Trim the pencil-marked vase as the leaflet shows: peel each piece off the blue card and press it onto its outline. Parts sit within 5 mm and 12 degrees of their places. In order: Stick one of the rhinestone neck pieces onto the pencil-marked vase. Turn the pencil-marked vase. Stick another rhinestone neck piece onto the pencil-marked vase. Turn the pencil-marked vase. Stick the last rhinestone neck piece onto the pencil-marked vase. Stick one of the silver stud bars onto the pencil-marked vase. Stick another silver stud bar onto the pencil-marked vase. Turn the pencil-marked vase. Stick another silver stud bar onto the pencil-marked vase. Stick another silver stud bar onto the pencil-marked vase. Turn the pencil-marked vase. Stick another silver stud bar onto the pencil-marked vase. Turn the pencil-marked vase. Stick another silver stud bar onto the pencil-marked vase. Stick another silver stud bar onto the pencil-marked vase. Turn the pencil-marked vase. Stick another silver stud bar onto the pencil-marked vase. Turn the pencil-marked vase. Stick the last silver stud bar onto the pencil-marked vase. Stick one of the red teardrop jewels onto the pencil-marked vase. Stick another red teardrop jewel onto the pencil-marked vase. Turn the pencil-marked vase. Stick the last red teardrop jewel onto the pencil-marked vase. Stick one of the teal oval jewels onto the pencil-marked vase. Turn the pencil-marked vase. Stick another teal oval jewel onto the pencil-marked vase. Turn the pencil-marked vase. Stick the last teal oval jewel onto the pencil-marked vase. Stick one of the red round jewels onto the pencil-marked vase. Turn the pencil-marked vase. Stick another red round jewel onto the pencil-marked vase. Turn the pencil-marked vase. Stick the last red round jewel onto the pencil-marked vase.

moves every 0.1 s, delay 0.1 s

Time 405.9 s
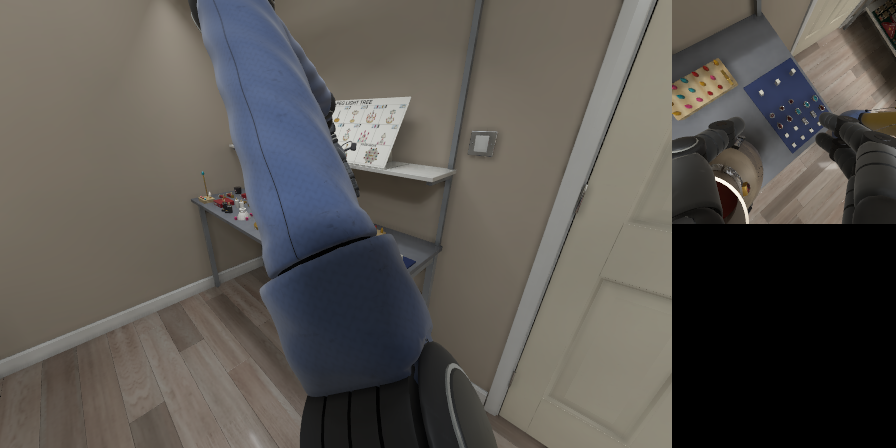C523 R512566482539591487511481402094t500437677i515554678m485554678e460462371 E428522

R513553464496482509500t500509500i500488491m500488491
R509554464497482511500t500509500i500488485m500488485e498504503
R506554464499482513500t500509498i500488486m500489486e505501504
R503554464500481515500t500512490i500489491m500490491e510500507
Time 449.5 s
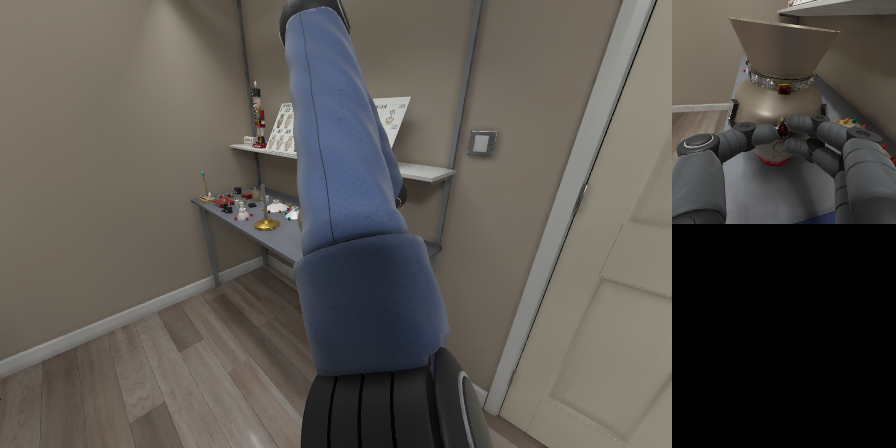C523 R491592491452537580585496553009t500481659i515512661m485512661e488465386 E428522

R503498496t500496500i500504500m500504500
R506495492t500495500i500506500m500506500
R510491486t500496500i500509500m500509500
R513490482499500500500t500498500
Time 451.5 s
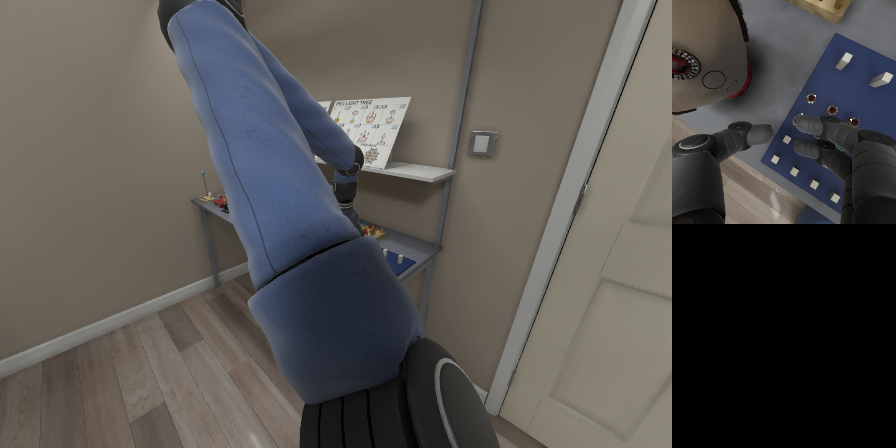C523 R504610474499594534595512470025t500476658i515523661m485523660e448469371 E428522

R505513500482521498500e522514528
R504512501483520499500
R503509502486517500500
R502506502490513500500
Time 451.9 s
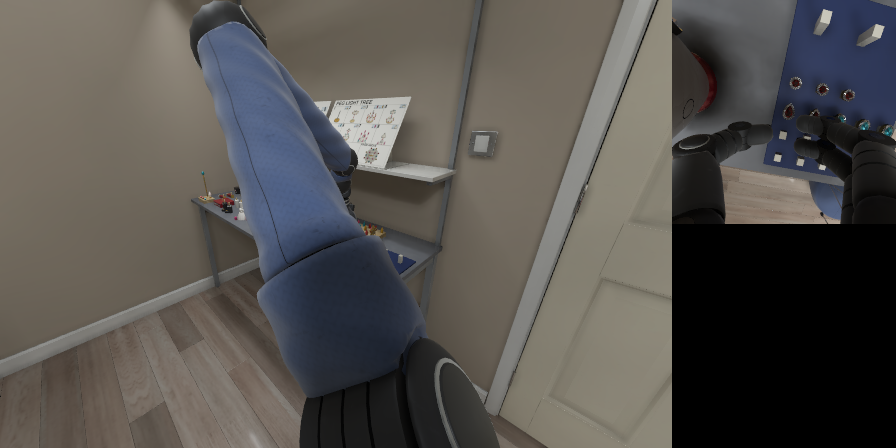C523 R506617473507600507581498442025t500476658i515523661m485523660e456473380 E428522

R501502500495508500500
R500500499498503500500
hold
R501498499
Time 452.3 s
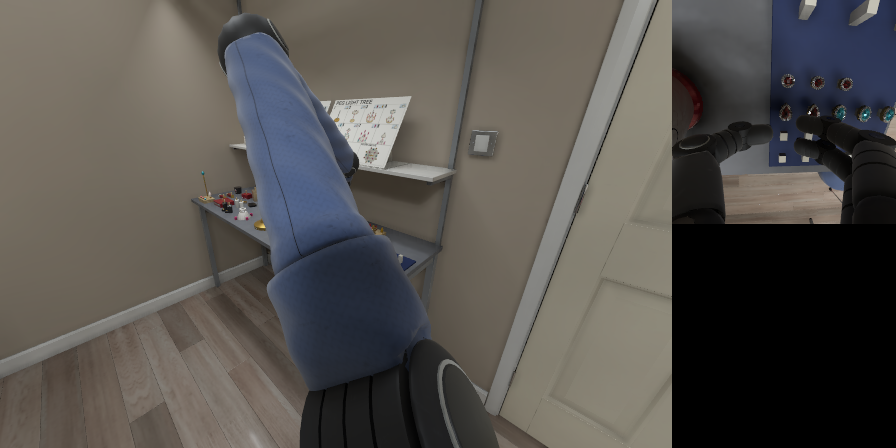C523 R506620473508599493571490430025t500476658i515523661m485523660e462475385 E428522

hold
hold
R506507501500499500500
R510516504
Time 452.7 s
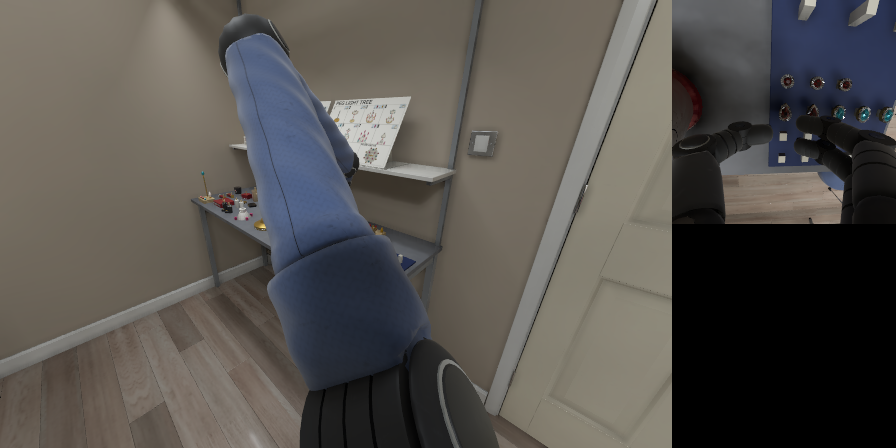C523 R506620473508599493571490430025t500476658i515523661m485523660e462475385 E428522

R510519504
R506514501
R502507498
R501502498
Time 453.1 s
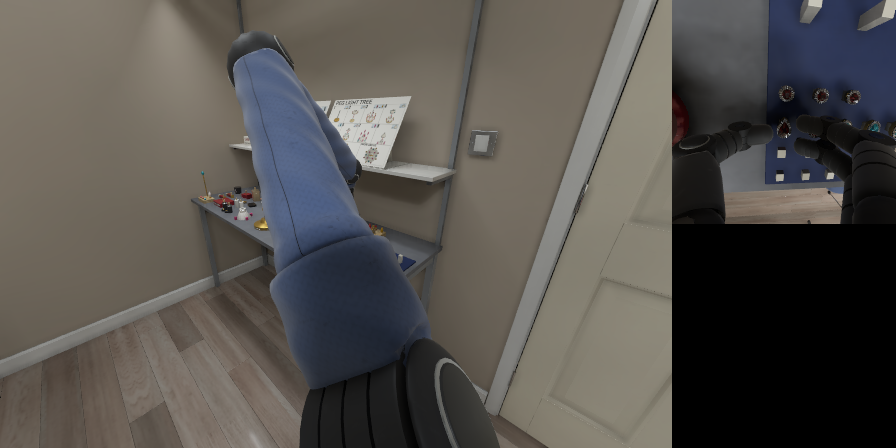C523 R509627475508599492571489431025t500476658i515523661m485523660e463479389 E428522

R501500499
hold
hold
hold
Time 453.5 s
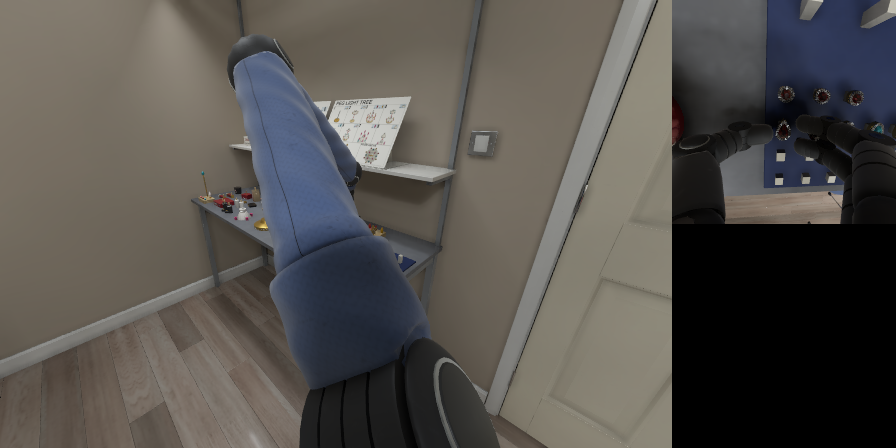C523 R510628475508599493571489431025t500476658i515523661m485523660e463480390 E428522

Rt500504500i500495499m500496500
Rt500505500i500494499m500495500
hold
Rt500503500i500495500m500495500
Rt500503500i500495500m500495500
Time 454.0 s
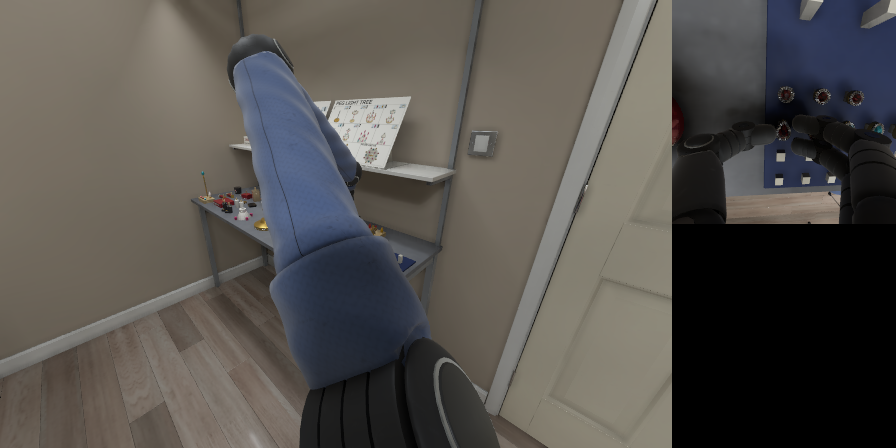C523 R510628475508599493571489431017t500480658i515519660m485520660e463480390 E428522

Rt500503500i500495500m500495500
Rt500498500i500495500m500495500
Ri500495500m500495500
Ri500499500m500501500
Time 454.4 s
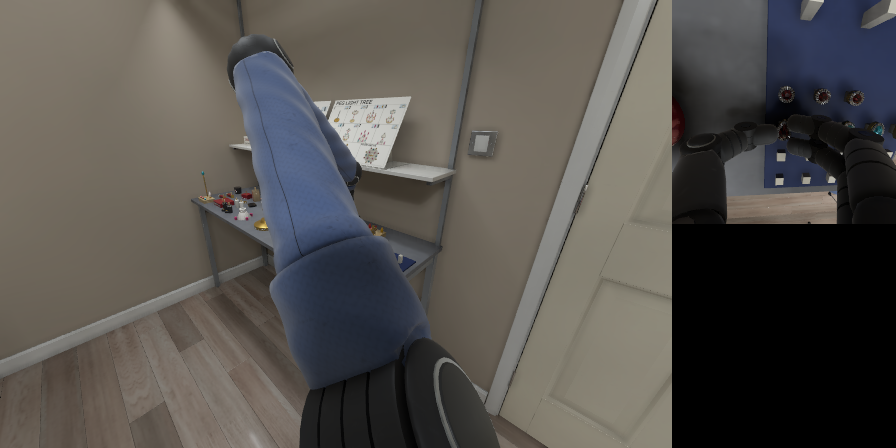C523 R510628475508599493571489431009t500481659i515513660m485514660e463480390 E428522

Rt500503499i500500499m500499499
Rt500505498i500499498m500498498
Rt500504499i500499499m500498499
R500497499
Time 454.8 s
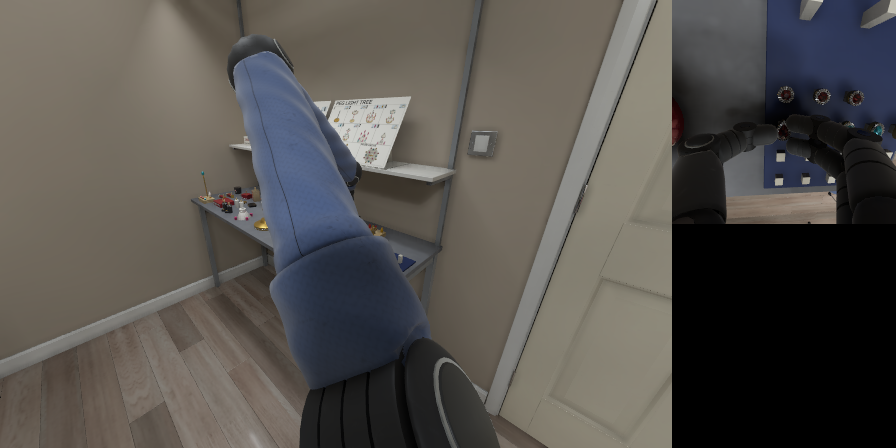C523 R510628475508599493571489431009t500481658i515512660m485514660e463480390 E428522

R500494499
R499489498500500499500
R496483497
R492478493500501499500e497491491
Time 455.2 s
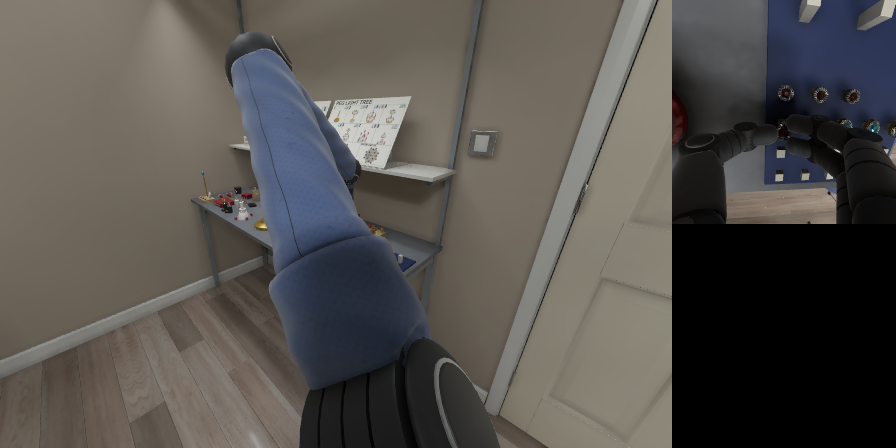C523 R509625474508599493571489431009t500482658i515512660m485514660e462479389 E428522

R486476480501504494500e477489479
R478478467501507488500e454492466
R461478466502510482500i500498499m500497498e436498456
R447477474503512478500e429509454
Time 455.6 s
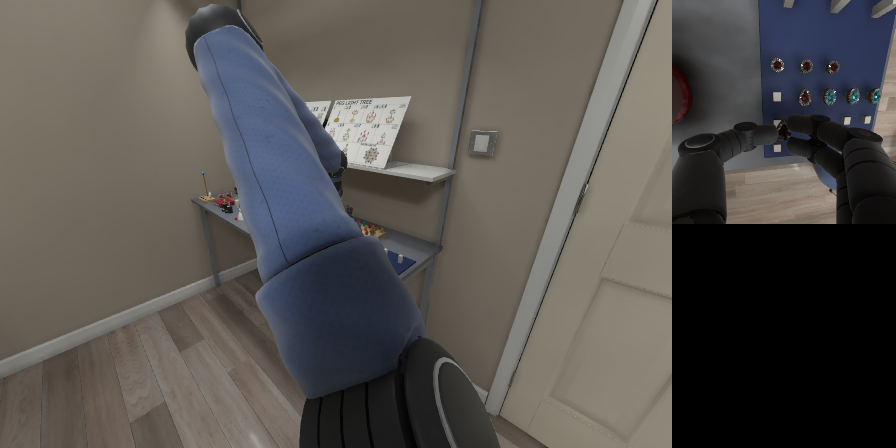C523 R502616466519598493565483426009t500482658i515512660m485514660e452474379 E428522

R437478488504512477500t500503499i500497499e429521458
R434481501505511477500t500503498e436532468
R434483514506509478500e445540480
R435484522507509478500e452547490
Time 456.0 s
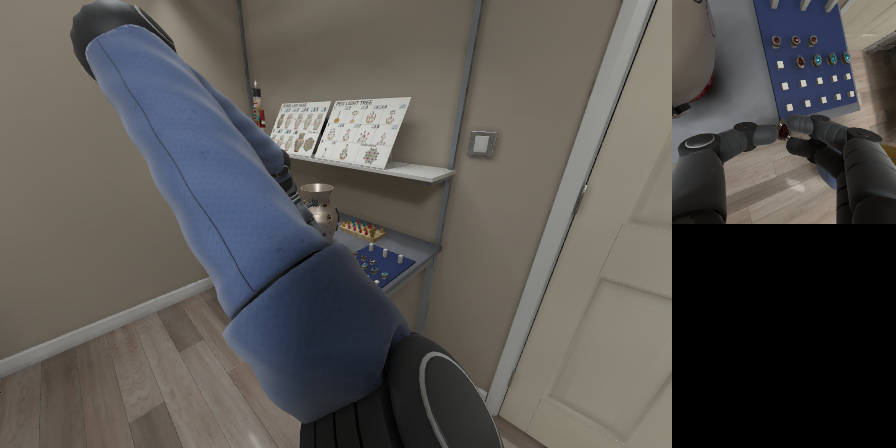C523 R481608462544590494547472416009t500482659i515512660m485514660e425479360 E428522

R440484530509509478500e459555500
R445483537511508478500e464563508
R455483543512508478500e471570517
R465483546514508477500
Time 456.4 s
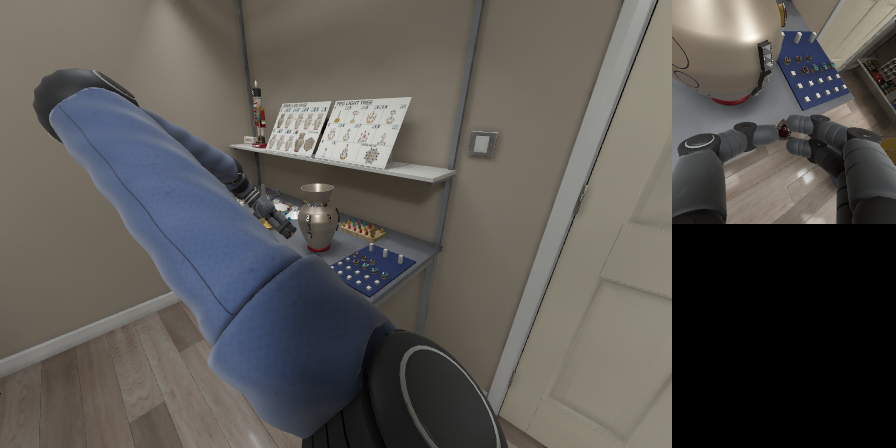C523 R454600477571570498524472407009t500482658i515512660m485514660e408498357 E428522

R481482550516508477500
R493481551516507478500
R505483543515505482500
R511487531512504486500
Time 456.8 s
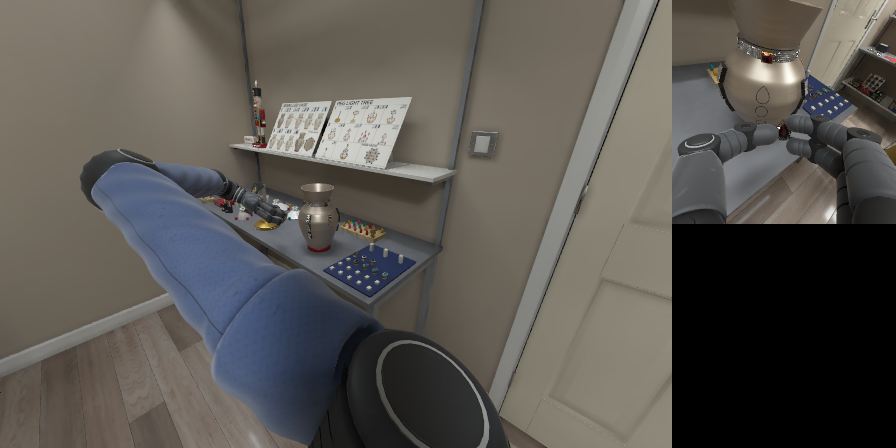C523 R447593497589545500506488401009t500482658i515512660m485514660e403527368 E428522

R509491515507502492500
hold
R501497499501499499500t500502499i500498498
hold
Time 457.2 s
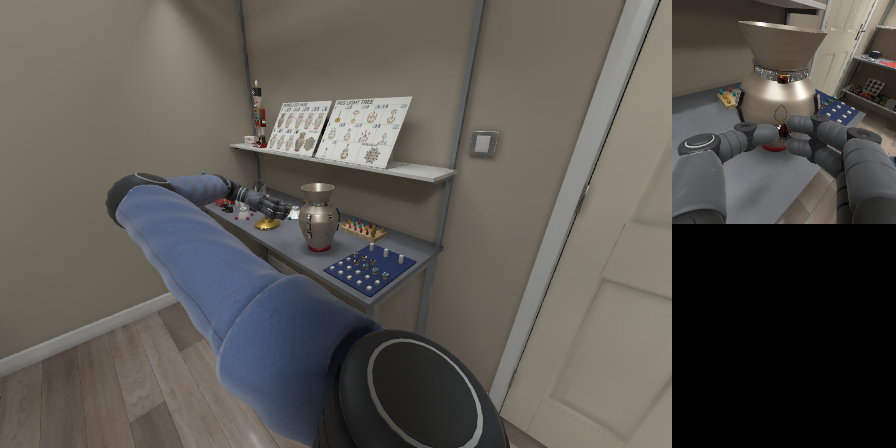C523 R449590503593537501503496400009t500482658i515512660m485514660e404539374 E428522

hold
hold
R502498499i500498499
R503498499
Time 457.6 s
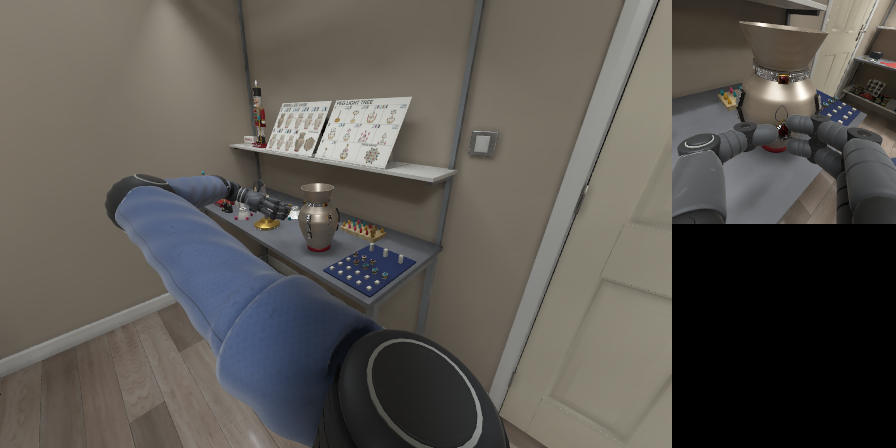C523 R450590503593537502503496400009t500481658i515512660m485514660e404539374 E428522

hold
hold
hold
R510498500
R519499501
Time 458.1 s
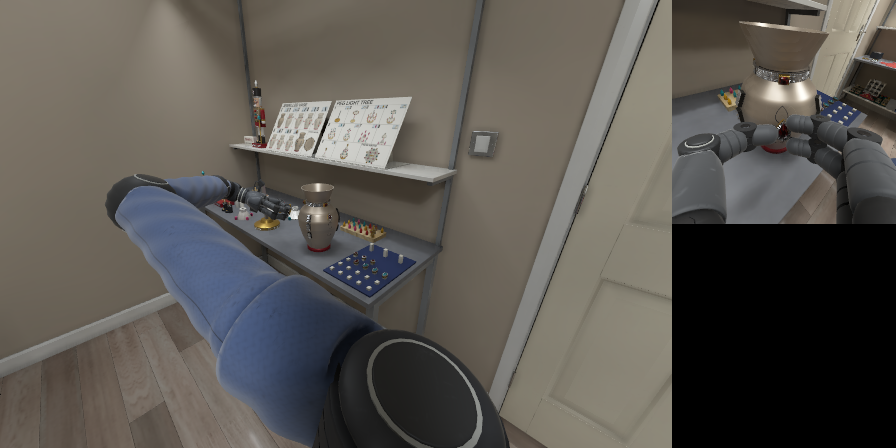C523 R450590503593537502503496400009t500481658i515512660m485514660e404540374 E428522

R521501501
R515502500
R510501500
R507500500
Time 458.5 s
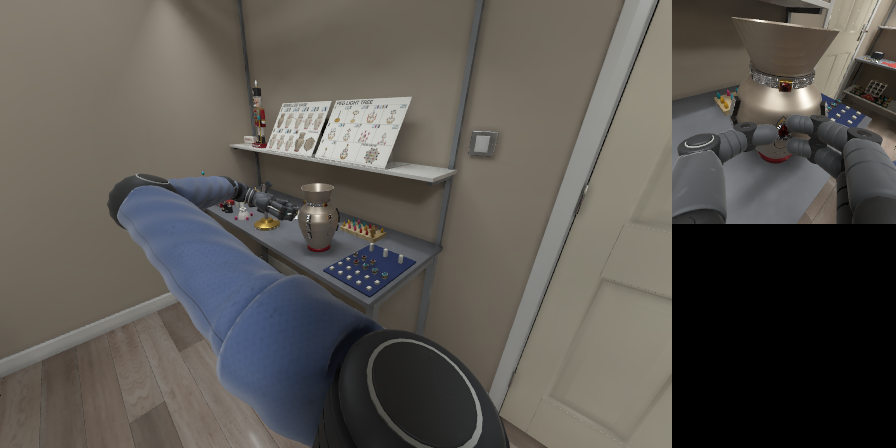C523 R458591504593537501503496400009t500481658i515512660m485514660e404539374 E428522

R505500499
hold
hold
Rt500501500i500499500m500499500
R501499498501501500500t500501500i500500501m500500501
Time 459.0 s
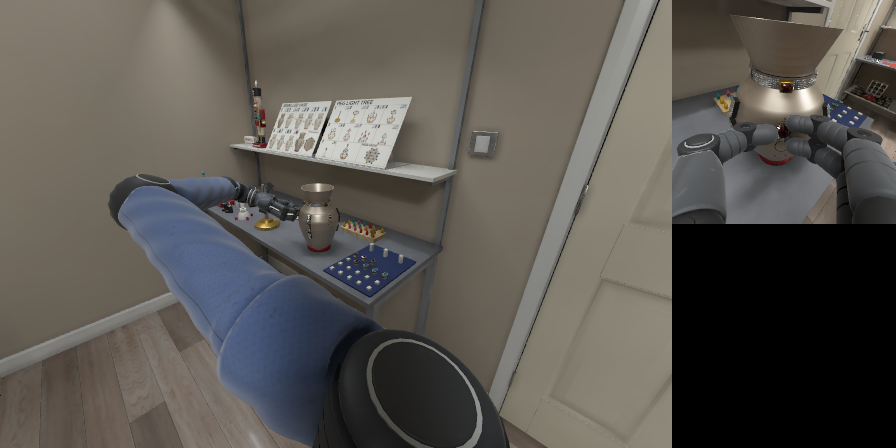C523 R459592505593537502503496400009t500481658i515512660m485514660e405540375 E428522

Rt500498500i500502500m500502500
R501498499500500500500t500497500i500503500m500503500
R497496498t500495500i500505500m500505500
R492494497t500494500i500509500m500507500
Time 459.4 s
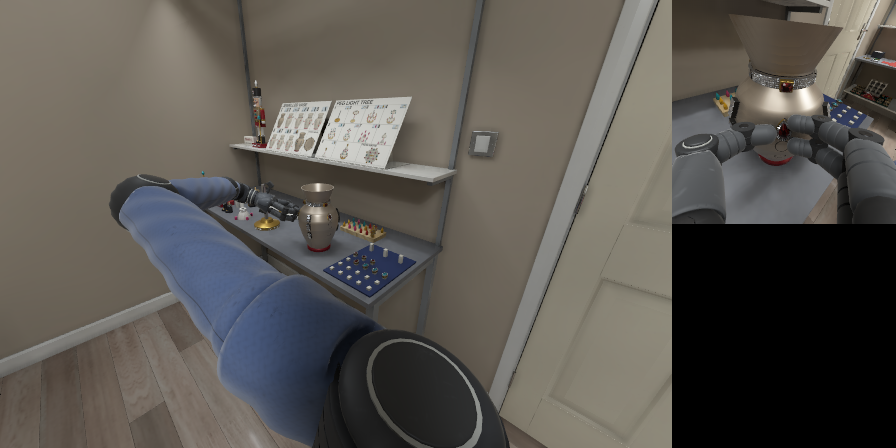C523 R459592505593536501503496400013t500479658i515514660m485516660e405540375 E428522

R484491496t500498500m500506500
R480490496
R485492497
Ri500501500
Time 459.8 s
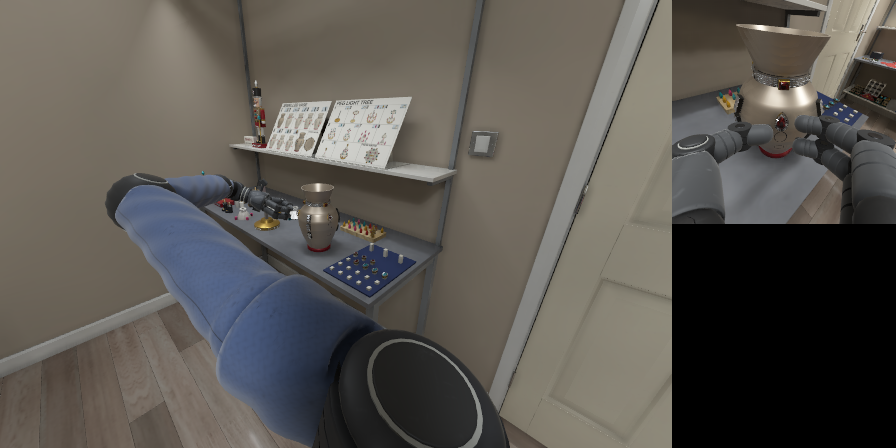C523 R452589504593537502503497400023t500476658i515522660m485522660e404539374 E428522

hold
hold
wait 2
R500497498
R499497498
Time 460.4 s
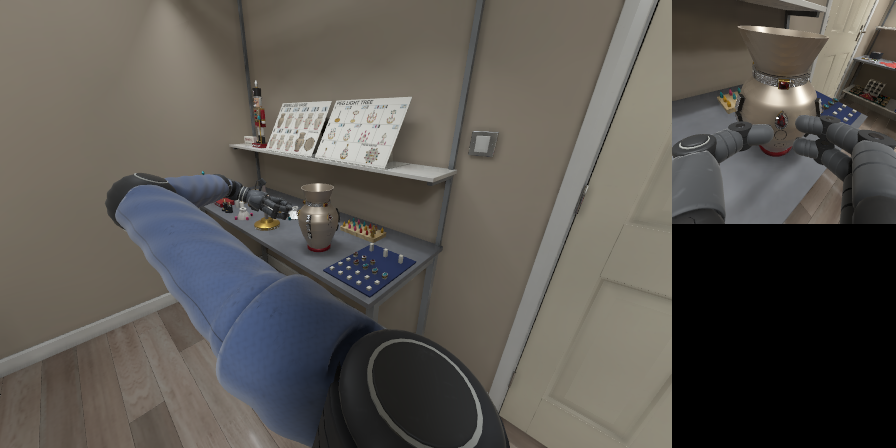C523 R452589504593537501503497400024t500476658i515522660m485522660e404539374 E428522

hold
R500498498
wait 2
R502486496504497503500t500493500i500507500m500507500
R504473493508494506500t500486503i500515504m500515504
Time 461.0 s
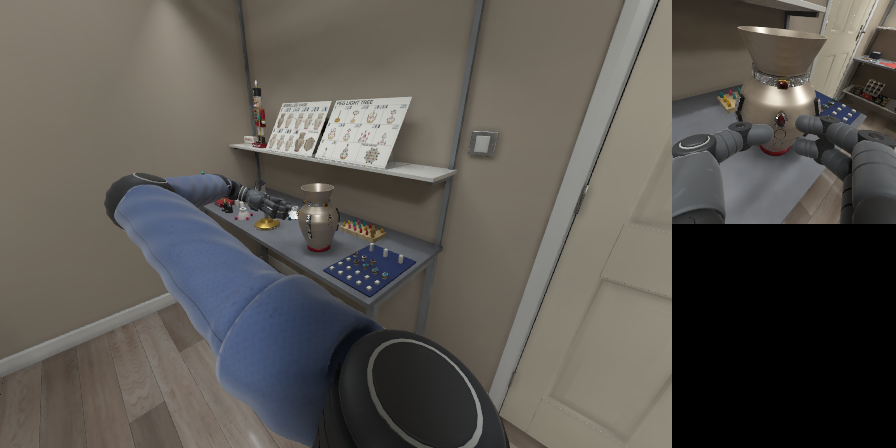C523 R451589503593537501503497400024t500476658i515522660m485522660e404539374 E428522

R505458488513491510500t500484511i500522517m500522517
R507452487516489513500t500475518i500526517m500526517
R509449486516488516500t500475514i500520510m500520510
R510451486515487518500t500474506i500520502m500521502
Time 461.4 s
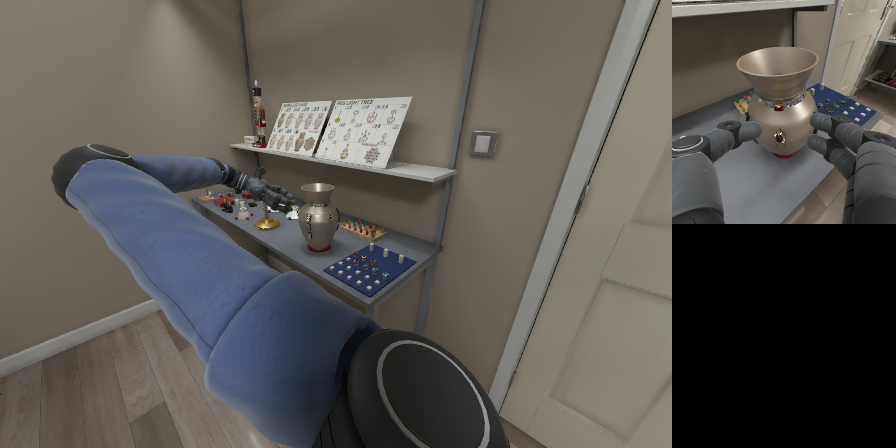C523 R453576500587546518513514402067t500457670i515546675m485546675e398521358 E428522

R511457488512488520500t500475501i500527501m500527501e517426463
R512463489508489521500t500479500i500521501m500520501e529426473
R515472493504491521500t500488500i500515500m500515500e541430487
R516478496500494522500t500494500i500507500e550436500
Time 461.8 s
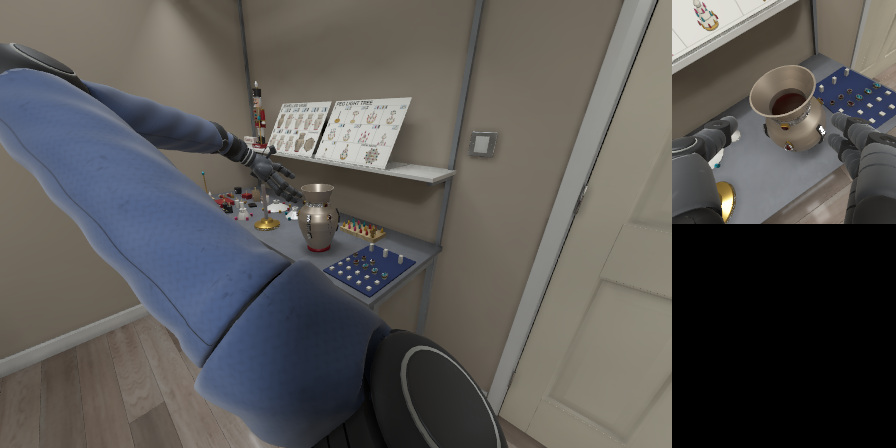C523 R457559497567562540523535409129t500423677i515575679m485575679e404490342 E428522

R518486500495497523500t500496499e562441515
R520490503492500523500e572447527
R522495507489504523500t500499500e581456539
R523497510487507522500e588466548
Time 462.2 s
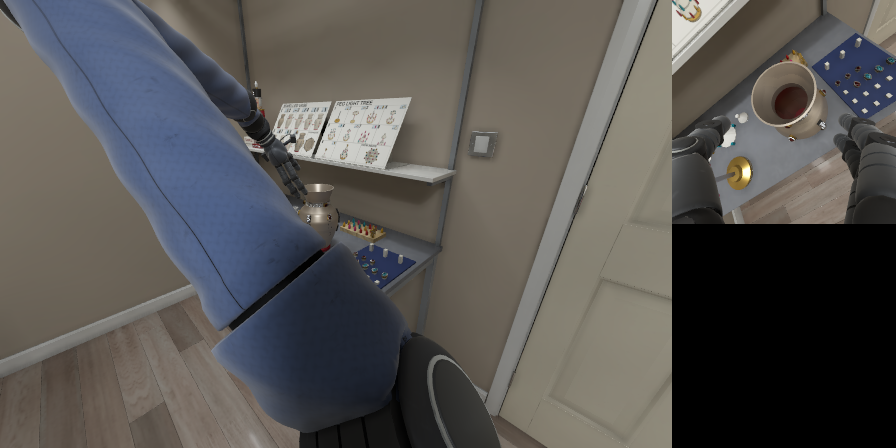C523 R463554497542581540516537408143t500416677i515582678m485581678e427465344 E428522

R524500513486509521500e592479555
R524502514486511520500
R525502515486512519500
R523502515486513517500
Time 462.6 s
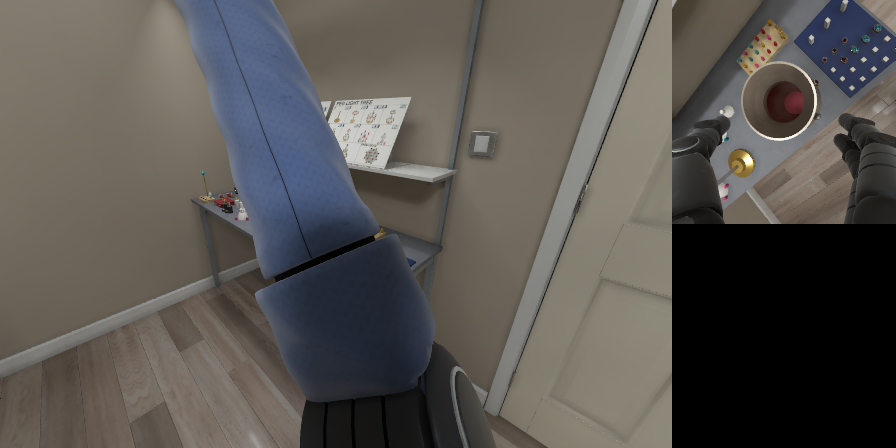C523 R470554501522595523498524403143t500416677i515582679m485581678e462454362 E428522

R520502513488512514500
R515501510491509510500
R508499504495505506500
hold
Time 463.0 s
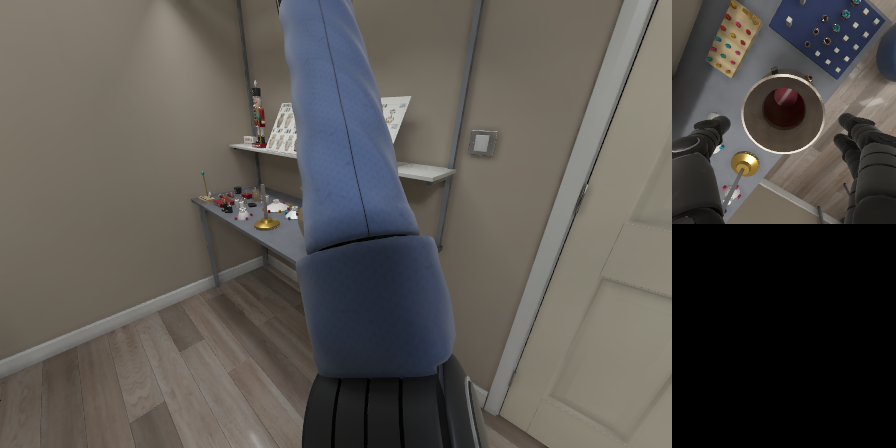C523 R478557507502600501476502403143t500417677i515582679m485581678e491458379 E428522

hold
hold
hold
hold
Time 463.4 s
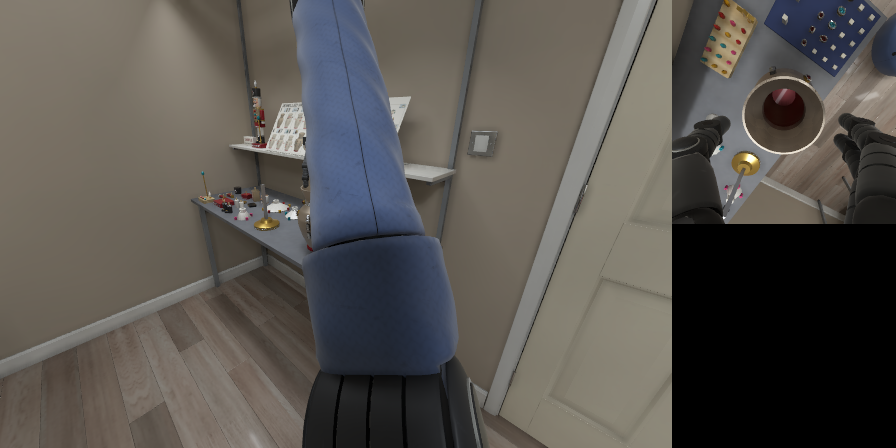C523 R479556507500600500475499403143t500417677i515582679m485581678e494458380 E428522

R502499499
R502499499
R501499499
hold
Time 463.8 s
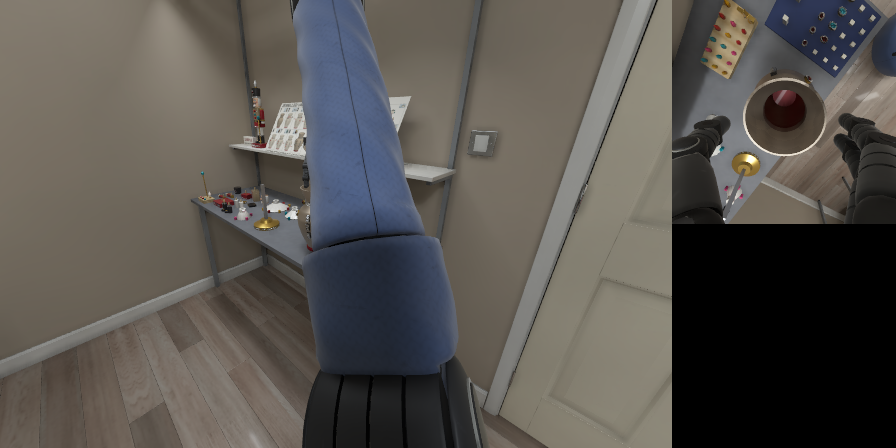C523 R479557507500600499475499403143t500417677i515582679m485581678e494459380 E428522

hold
hold
R500511498
R499523497501500500500
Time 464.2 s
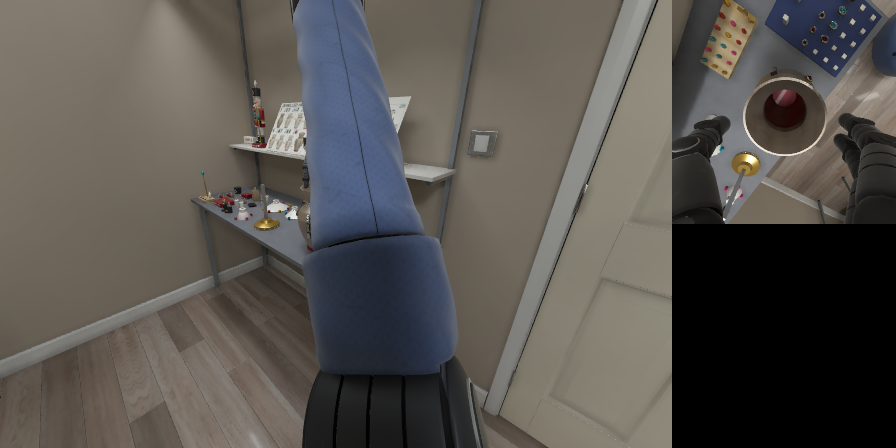C523 R479557507500600500475500403143t500417677i515582679m485581678e494459380 E428522

R499526498
R500517499
R501507498
hold
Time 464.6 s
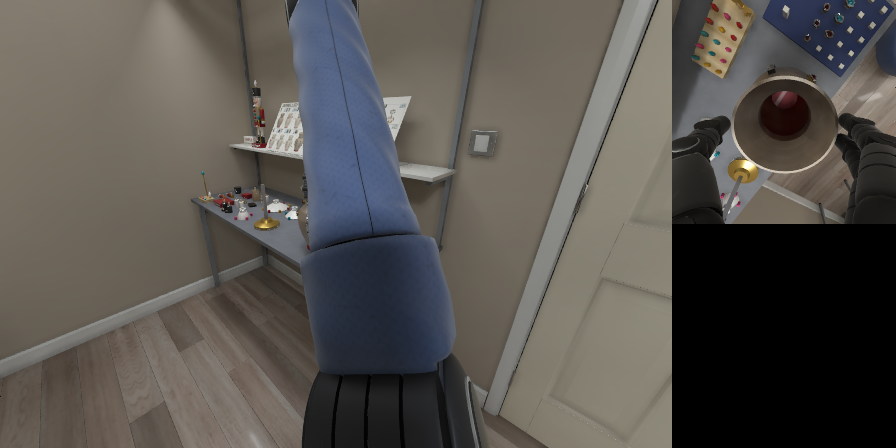C523 R479567507500600500475500403143t500417677i515582679m485581678e492460382 E428522

hold
hold
hold
hold
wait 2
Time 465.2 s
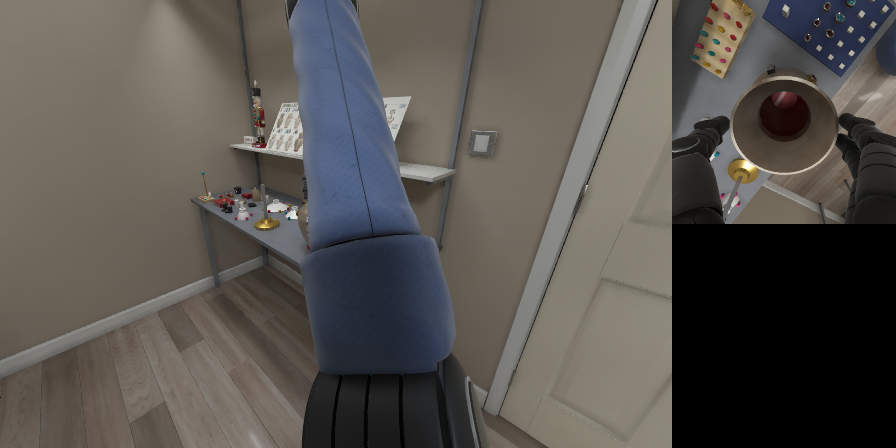C523 R479567507500600500475500403143t500417677i515582679m485581678e492460382 E428522

R500497498
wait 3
Rt500509500i500493500m500492500
Rt500512500i500489500m500489500
Rt500510500i500490500m500489500
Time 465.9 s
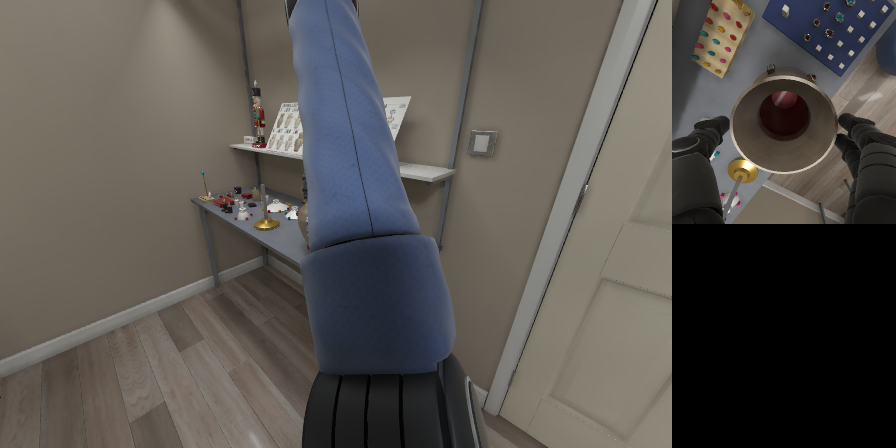C523 R479567507500600500475500403142t500417677i515582679m485581678e492460382 E428522

Rt500499500i500490500m500496500
Rt500492500i500497500m500501500
Rt500501501i500499500m500497500
Rt500510502i500495501m500491501
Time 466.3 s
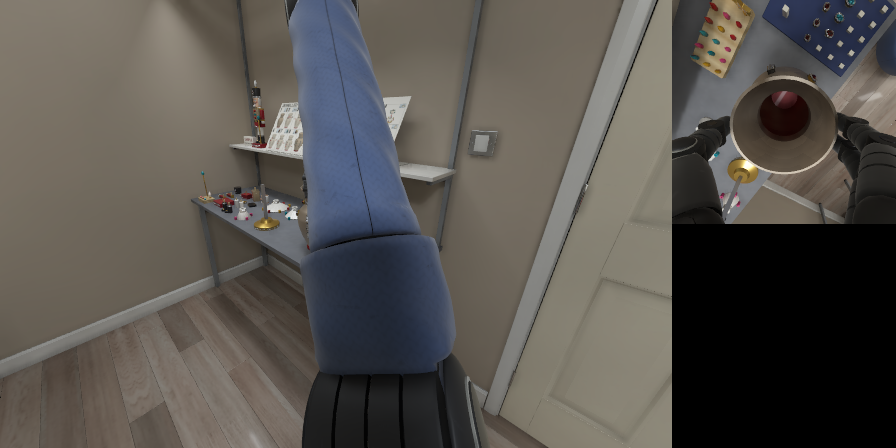C523 R479567507500600500475500403126t500422677i515570678m485571678e492460382 E428522

Rt500517502i500490501m500487501
hold
Rt500517501i500486501m500485501
hold
R501498499
R501497499m500486501
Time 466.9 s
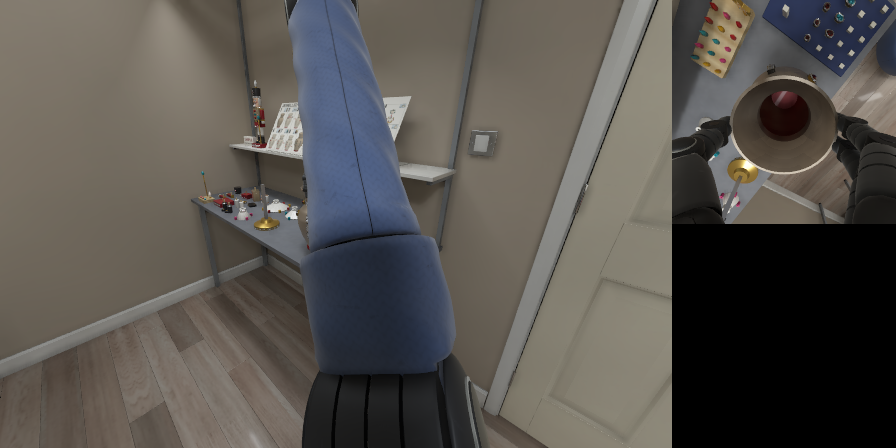C523 R479567507500600500475500403121t500425677i515568678m485568678e492460382 E428522

R501495499
R501494499
R501493499
R501492498500497499500
R501492498500492499500
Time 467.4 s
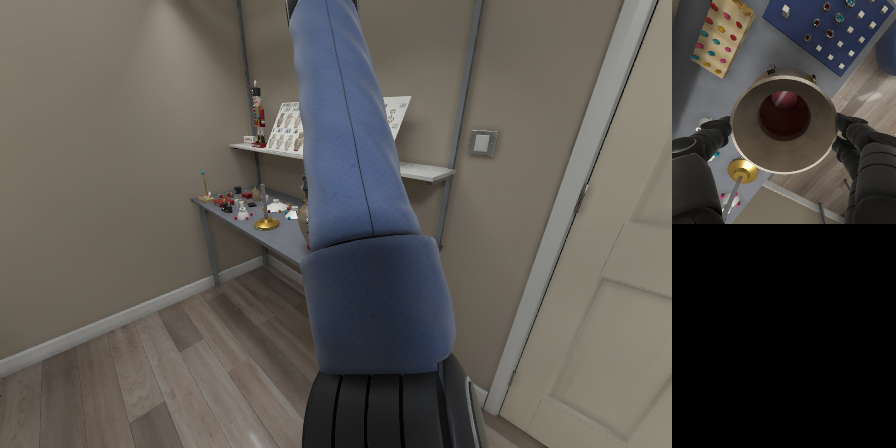C523 R479567507500600500475500403121t500425677i515568678m485568678e492460381 E428522

R500493498500484500500
R500495498500475500500
R501495498500466500500
R500495498500459500500
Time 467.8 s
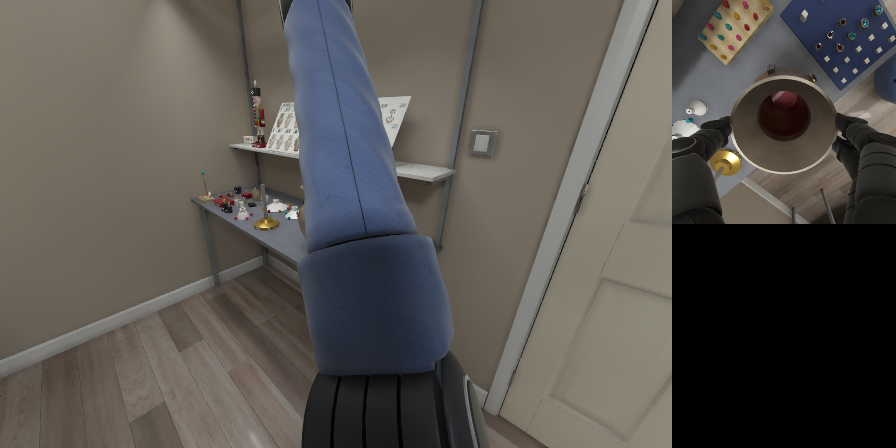C523 R479566507501600500503500400121t500425677i515568678m485568678e490461382 E428522

R501495498500455500500
R501496498500454500500
R501495498500454500500
R501495499500455500500
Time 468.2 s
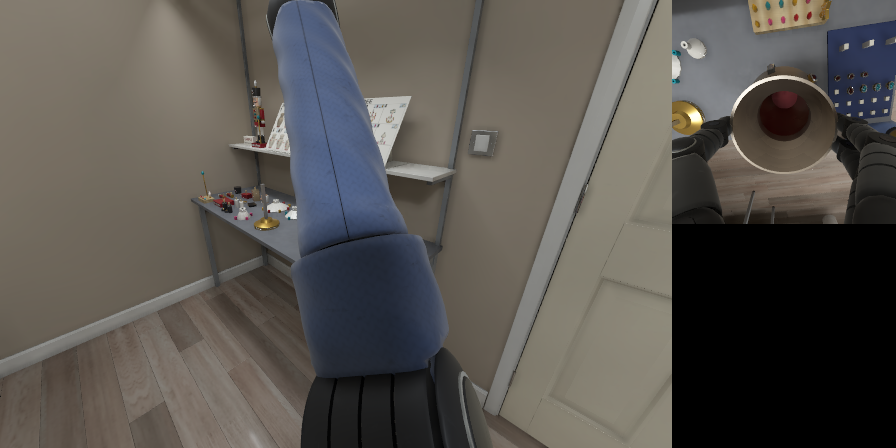C523 R479566507501600500563500423121t500425677i515568678m485568678e484463383 E428522

R501495498499455500500
R501495498499455500500
R501496498499454500500
R500495498500454500500
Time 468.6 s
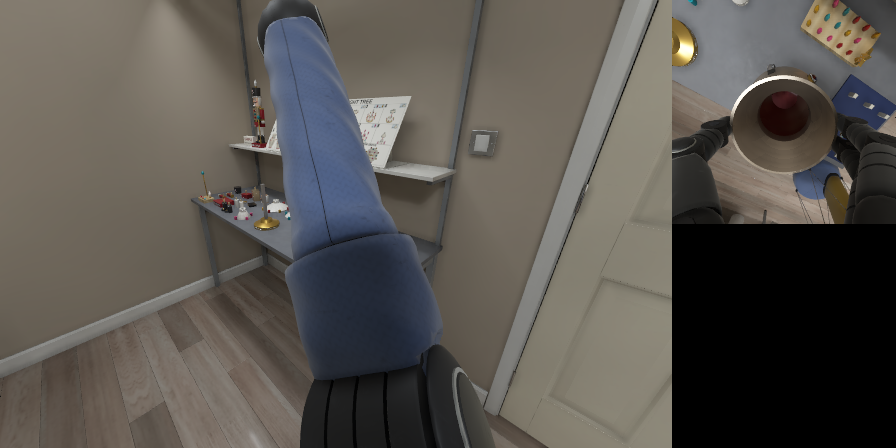C523 R479566507501600500598499479121t500425677i515568678m485568678e479468386 E428522

R500496498500457501500
R501495498499463500500
R502495498499471500500
R501496498500480500500e507509511
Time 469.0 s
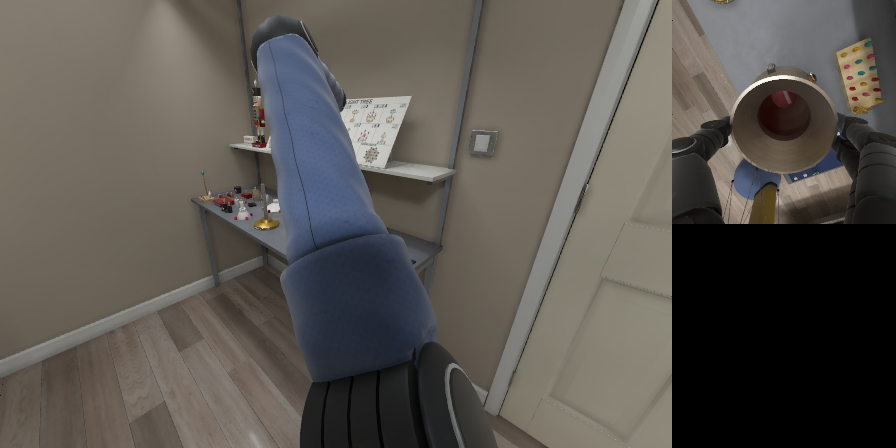C523 R479566507501600500593499537121t500425677i515568678m485568678e475474389 E428522

R501496498500488500500e511503507
R501497498e512502505
R501497498e510503506
R500498498e507505507
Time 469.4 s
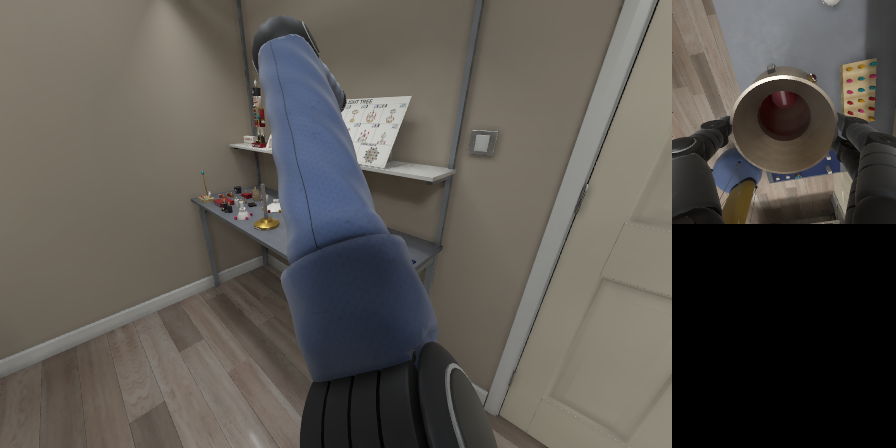C523 R479566507500600500586500551121t500425677i515568678m485568678e475474389 E428522

R500498498e505506508
Re505507508
R501499498
hold
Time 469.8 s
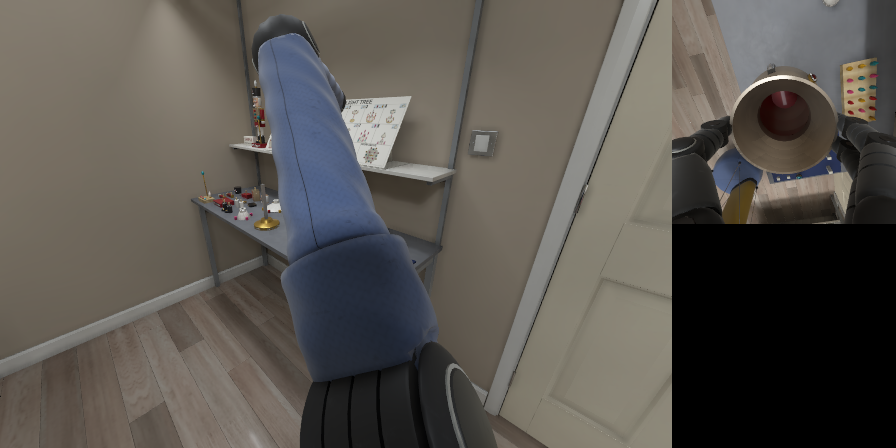C523 R479567507501600500586499551121t500425677i515568678m485568678e475473389 E428522

R501500498
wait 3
Rt500508502i500494501m500493501
R500500498t500499500i500500501m500500501
Rt500499500i500501500m500501500
R501499498t500498500i500502500m500502500
R501493498t500497500i500503500m500503500
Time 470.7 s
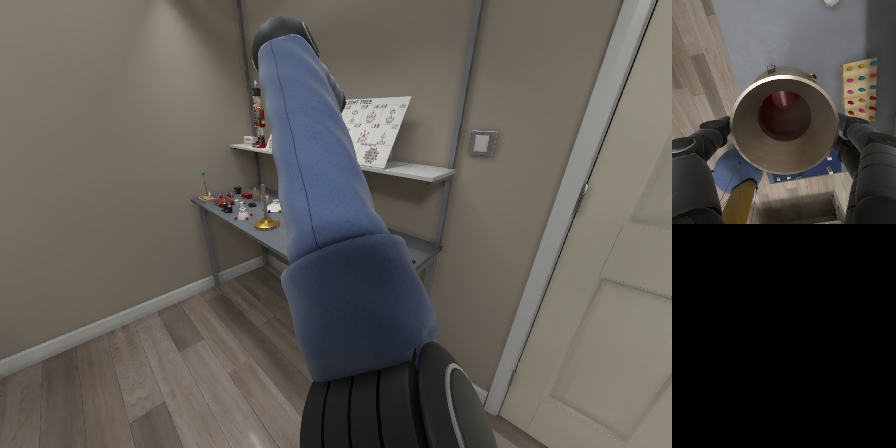C523 R479567507501600500586500551125t500423676i515571678m485571678e475474390 E428522

R501485498t500493500i500508500m500509500
R501475498t500495500i500510500m500511500
R501471498t500498500i500508499m500510499
R501479498i500503500m500503500
